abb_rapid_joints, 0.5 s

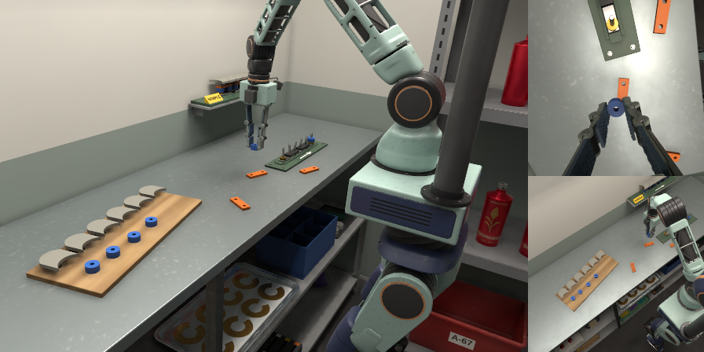R joints -5 39 -30 101 26 47 52, 511 -149 109, 0 1 -100, -100 0 0, 25. Torso joints 418. Base. Camera -156 963 531, 46 -80 -38, -86 -51 6
MoveAbsJ [-4.8,39.1,-29.9,100.6,25.8,47.4,52.4], vmax, fine, tool0;
g_MoveTo 25.0;
Set_torso [418.1];
Set_base [0.0,0.0,0.0];

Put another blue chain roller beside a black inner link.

MoveAbsJ [12.8,45.2,-29.2,88.8,25.9,52.8,39.1], vmax, fine, tool0;
g_MoveTo 15.9;
Set_base [0.0,-0.1,0.0];
